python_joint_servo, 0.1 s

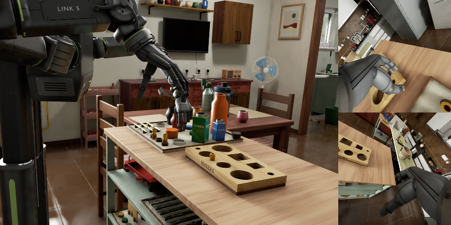R joints 68 113 -52 132 87 -67 36, 361 -422 318, 0 1 -100, 98 -18 0, 81, tips 13 -10 103, 18 89 104, 3 90 105, -11 90 102, -24 88 86. L joints 102 35 -126 102 124 -26 -45, 479 53 117, 3 -2 -100, -9 100 -2, 40, tips 13 -13 105, 20 -65 105, 5 -66 106, -8 -33 55, -18 -33 50. Torso joints 797. Base. Camera 307 -1086 426, 11 97 -21, 99 -10 4
right.servo_j([1.195, 1.971, -0.914, 2.301, 1.521, -1.162, 0.636])
right.gripper.move(0.081)
right.move_thumb(0.013, -0.010, 0.103)
right.move_index(0.018, 0.089, 0.104)
right.move_middle(0.003, 0.090, 0.105)
right.move_ring(-0.011, 0.090, 0.102)
right.move_little(-0.024, 0.088, 0.086)
left.servo_j([1.782, 0.612, -2.197, 1.780, 2.158, -0.455, -0.794])
left.gripper.move(0.040)
left.move_thumb(0.013, -0.013, 0.105)
left.move_index(0.020, -0.065, 0.105)
left.move_middle(0.005, -0.066, 0.106)
left.move_ring(-0.008, -0.033, 0.055)
left.move_little(-0.018, -0.033, 0.050)
torso.move(0.797)
base.move(0.000, 0.000, 0.000)

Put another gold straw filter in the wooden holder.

right.servo_j([1.195, 1.970, -0.911, 2.301, 1.522, -1.166, 0.636])
left.servo_j([1.834, 0.868, -2.245, 1.966, 2.091, -0.517, -0.842])
left.move_thumb(0.013, -0.013, 0.104)
left.move_ring(-0.008, -0.033, 0.056)
torso.move(0.796)
